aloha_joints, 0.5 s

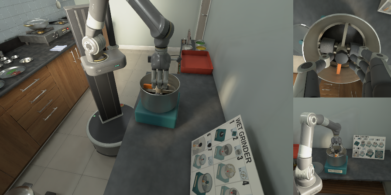R joints -43 20 -21 106 -9 65 37, 520 214 251, 0 0 -100, 80 -60 0, 48, tips 0 -37 176, 30 35 178, 0 34 178, -30 34 178. Torso joints 744. Base. Camera 1068 -176 727, -66 36 -66, 50 86 -3
[-0.744, 0.352, -0.366, 1.855, -0.160, 1.129, 0.652, 0.32, 0.000, -0.037, 0.176, 0.030, 0.035, 0.178, 0.000, 0.034, 0.178, -0.030, 0.034, 0.178, 0.744, 0.000, 0.000, 0.000]

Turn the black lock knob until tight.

[-0.570, 0.337, -0.162, 1.855, -0.235, 1.120, -0.305, 0.32, 0.000, -0.037, 0.176, 0.030, 0.034, 0.178, 0.000, 0.034, 0.178, -0.030, 0.034, 0.177, 0.744, 0.000, 0.000, 0.000]
